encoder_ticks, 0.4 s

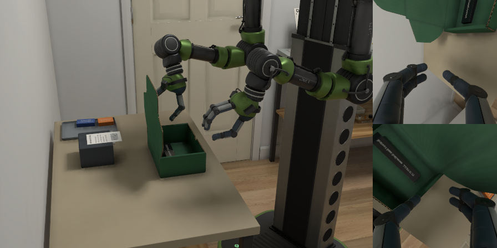R joints 17 -10 116 29 -113 49, 427 -273 117, 35 -11 -93, 43 -86 26, 56, tips 0 -37 145, 12 36 146, -12 36 146. L joints -17 -10 124 2 -99 -7, 501 74 203, 75 -33 -57, -52 24 -82, 30, tips 0 24 145, 12 -23 146, -12 -23 146. Torso joints 718. Base. Camera 1262 920 754, -56 -71 -42, -79 62 0
2236,1934,3372,2380,768,2611,56,0,-37,145,12,36,146,-12,36,146,1854,1939,3455,2067,920,1971,30,0,24,145,12,-23,146,-12,-23,146,718,0,0,2048

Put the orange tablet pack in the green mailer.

2432,2043,3246,2450,781,2761,56,0,-37,145,12,36,146,-12,36,146,1854,1940,3454,2067,920,1972,30,0,24,146,12,-23,146,-12,-23,146,718,0,0,2048
